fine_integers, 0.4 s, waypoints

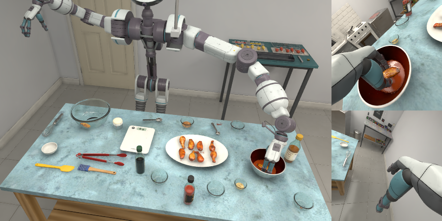R 192 -740 449, 1 0 -100, 94 -34 1, 119, tips 21 -14 152, 30 130 154, 6 130 155. L 639 830 32, -1 0 -100, -98 22 1, 35, tips 22 -30 153, 30 -87 155, 6 -84 154. Base. Camera 1605 469 1060, -78 -16 -61, -22 97 3
19197,-73988,44851,25647,18071,129,11900,2134,-1368,15188,2993,12964,15359,577,13029,15450,63905,83043,3170,19593,-24483,-74,3530,2154,-2959,15312,3011,-8658,15471,622,-8401,15442,0,0,0

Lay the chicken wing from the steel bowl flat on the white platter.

19195,-73990,44852,25647,18070,129,11900,2125,-1353,15192,2996,12954,15362,572,13023,15453,63903,83043,3178,19594,-24482,-73,4382,2162,-2628,15337,3011,-9058,15471,622,-8990,15466,-6,-1,-5
